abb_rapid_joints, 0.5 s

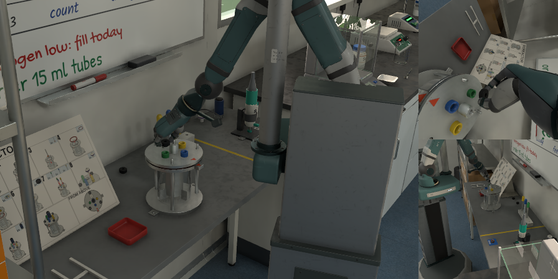R joints -92 23 130 -14 -58, 62 492 231, 50 30 -81, -70 69 -17, 10, tips 16 30 124, 15 65 125, 7 44 63. Torso joints 747. Base. Camera -1278 -6 956, 86 24 -45, 27 -96 2
MoveAbsJ [-92.2,23.2,129.9,-14.2,-57.9], vmax, fine, tool0;
g_MoveTo 10.2;
Set_thumb [16.0,29.5,123.6];
Set_index [15.2,65.0,125.3];
Set_middle [6.6,44.5,63.0];
Set_torso [747.0];
Set_base [0.0,0.0,0.0];

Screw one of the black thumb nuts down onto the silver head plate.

MoveAbsJ [-95.7,23.3,134.8,-18.7,-57.2], vmax, fine, tool0;
g_MoveTo 0.0;
Set_thumb [16.0,36.5,122.1];
Set_index [17.1,55.0,122.8];
Set_middle [6.6,45.5,62.0];
Set_base [-0.2,0.0,0.0];
